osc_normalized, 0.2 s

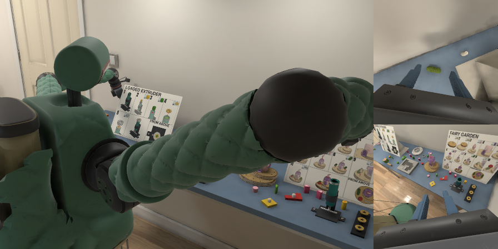R 628 -474 390, 40 60 -70, 84 -55 0, 35. L 756 952 107, 32 -9 -94, -32 -95 -1, 70. Base. Camera -304 -910 795, 61 71 -36, 77 -64 2

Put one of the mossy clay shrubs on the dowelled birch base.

[0.000, 0.000, 0.000, 0.000, 0.000, 0.000, 0.37, -0.017, 0.014, -0.205, -0.015, -0.011, 0.039, -0.28, 0.000, 0.000, 0.000]
